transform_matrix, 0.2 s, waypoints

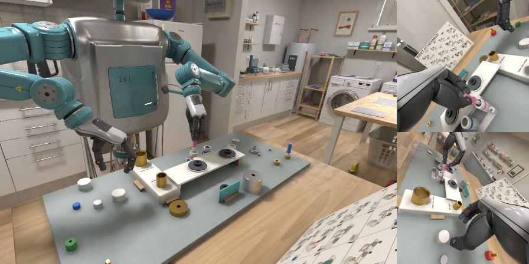R 409 -233 122, 2 2 -100, 71 70 2, 48, tips 15 15 125, 24 78 126, 6 78 126. L 424 45 135, 4 -1 -100, -94 34 -5, 5, tips 16 -35 125, 24 -55 125, 7 -55 126. Base. Camera 898 -439 436, -63 67 -39, 71 70 5
right matrix: -0.703 0.711 0.016 0.409 0.711 0.703 0.016 -0.233 0.000 0.022 -1.000 0.122; gripper: 0.048; thumb: 0.015 0.015 0.125; index: 0.024 0.078 0.126; middle: 0.006 0.078 0.126
left matrix: -0.339 -0.940 0.045 0.424 -0.941 0.339 -0.011 0.045 -0.005 -0.046 -0.999 0.135; gripper: 0.005; thumb: 0.016 -0.035 0.125; index: 0.024 -0.055 0.125; middle: 0.007 -0.055 0.126
base: 0.000 0.000 0.000

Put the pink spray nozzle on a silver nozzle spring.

right matrix: -0.703 0.711 0.016 0.410 0.711 0.703 0.016 -0.234 0.000 0.022 -1.000 0.122; gripper: 0.049; index: 0.024 0.079 0.126
left matrix: -0.340 -0.940 0.045 0.424 -0.941 0.339 -0.011 0.045 -0.005 -0.046 -0.999 0.129; gripper: 0.000; thumb: 0.016 -0.042 0.123; index: 0.023 -0.053 0.124; middle: 0.006 -0.049 0.123
